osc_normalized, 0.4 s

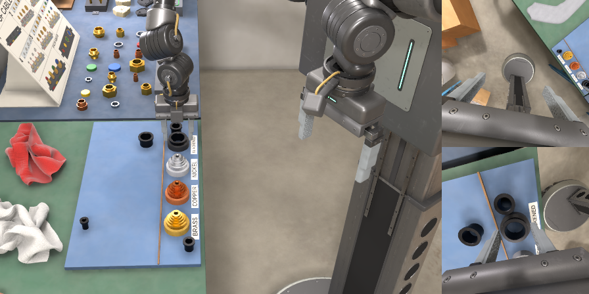R 259 -467 47, 0 0 -100, -83 55 0, 57. L 363 136 465, 0 0 -100, 0 -100 0, 110. Camera 895 547 1020, -47 -60 -65, -80 60 2

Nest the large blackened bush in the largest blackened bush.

[0.025, -0.018, 0.097, 0.000, 0.000, 0.000, -0.03, 0.000, 0.000, 0.000, 0.000, 0.000, 0.000, -1.00]
